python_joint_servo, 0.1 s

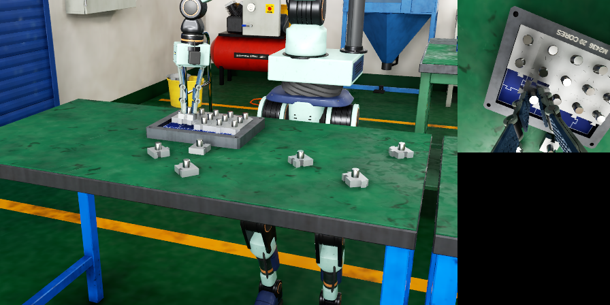R joints -3 37 -48 122 49 36 64, 375 -253 81, 7 -5 -100, -60 80 -8, 17. Torso joints 405. Base. Camera 1763 445 480, -87 -36 -33, -38 92 0
arm.servo_j([-0.055, 0.648, -0.830, 2.127, 0.863, 0.635, 1.119])
arm.gripper.move(0.017)
torso.move(0.405)
base.move(0.000, 0.000, 0.000)

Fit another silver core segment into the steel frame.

arm.servo_j([-0.051, 0.651, -0.821, 2.129, 0.870, 0.626, 1.110])
arm.gripper.move(0.000)
